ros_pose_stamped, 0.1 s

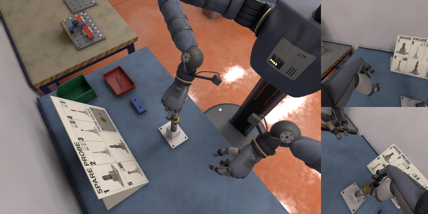R 507 -146 1031, 5 4 -100, 95 30 6, 11, tips 15 34 123, 24 61 125, 5 61 124, -10 43 56, -22 42 51. L 535 67 1054, 24 -56 -79, -92 -40 0, 13, tips 15 -27 124, 15 -67 126, 7 -43 74, -10 -40 66, -21 -39 60. Base. Camera 768 80 1723, -30 -37 -88, -76 65 -1
right_pose: {position: {x: 0.5068, y: -0.1462, z: 1.0307}, orientation: {x: 0.591, y: 0.806, z: 0.030, w: 0.011}}
right_gripper: {position: 0.0113}
right_thumb: {thumb_x: 0.0153, thumb_y: 0.0345, thumb_z: 0.1232}
right_index: {index_x: 0.0236, index_y: 0.0608, index_z: 0.1247}
right_middle: {middle_x: 0.0054, middle_y: 0.0607, middle_z: 0.1244}
right_ring: {ring_x: -0.0100, ring_y: 0.0427, ring_z: 0.0560}
right_little: {little_x: -0.0219, little_y: 0.0418, little_z: 0.0506}
left_pose: {position: {x: 0.5348, y: 0.0674, z: 1.0540}, orientation: {x: 0.792, y: -0.518, z: 0.271, w: 0.179}}
left_gripper: {position: 0.0130}
left_thumb: {thumb_x: 0.0152, thumb_y: -0.0270, thumb_z: 0.1243}
left_index: {index_x: 0.0155, index_y: -0.0668, index_z: 0.1259}
left_middle: {middle_x: 0.0066, middle_y: -0.0432, middle_z: 0.0744}
left_ring: {ring_x: -0.0098, ring_y: -0.0400, ring_z: 0.0663}
left_little: {little_x: -0.0211, little_y: -0.0389, little_z: 0.0598}
base: {forward: 0.0000, left: 0.0000, turn_left: 0.000}

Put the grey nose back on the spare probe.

right_pose: {position: {x: 0.5061, y: -0.1467, z: 1.0286}, orientation: {x: 0.591, y: 0.806, z: 0.030, w: 0.011}}
right_gripper: {position: 0.0000}
right_thumb: {thumb_x: 0.0156, thumb_y: 0.0486, thumb_z: 0.1183}
right_index: {index_x: 0.0225, index_y: 0.0532, index_z: 0.1223}
right_middle: {middle_x: 0.0054, middle_y: 0.0529, middle_z: 0.1208}
right_ring: {ring_x: -0.0103, ring_y: 0.0421, ring_z: 0.0563}
right_little: {little_x: -0.0213, little_y: 0.0414, little_z: 0.0508}
left_gripper: {position: 0.0132}
left_thumb: {thumb_x: 0.0146, thumb_y: -0.0276, thumb_z: 0.1243}
left_index: {index_x: 0.0153, index_y: -0.0666, index_z: 0.1259}
left_middle: {middle_x: 0.0066, middle_y: -0.0432, middle_z: 0.0745}
left_ring: {ring_x: -0.0099, ring_y: -0.0401, ring_z: 0.0656}
left_little: {little_x: -0.0208, little_y: -0.0388, little_z: 0.0598}
base: {forward: 0.0001, left: 0.0000, turn_left: 0.000}
